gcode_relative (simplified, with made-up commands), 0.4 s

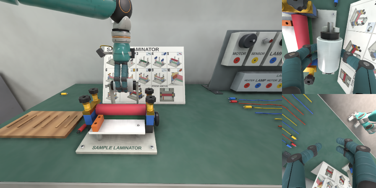R 383 -384 230, 1 1 -100, -71 70 0, 34, tips 0 -26 145, 12 25 147, -12 25 147. L 553 66 133, 1 2 -100, 100 -2 1, 46, tips 0 32 145, 12 -31 146, -12 -31 146. Base. Head 0 26. Camera 200 0 266, 90 0 -44, 0 -100 0

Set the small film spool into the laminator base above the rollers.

T1 G91 G1 X0.0 Y0.0 Z0.0 A0.0 B0.0 C0.0 S34.1
T2 G91 G1 X0.1 Y-0.3 Z-1.2 A0.0 B0.0 C0.0 S53.8
T2 M100 (thumb) 0.0 25.9 6.2
T2 M100 (index) 0.0 -21.7 4.1
T2 M100 (middle) 0.0 -21.7 4.1
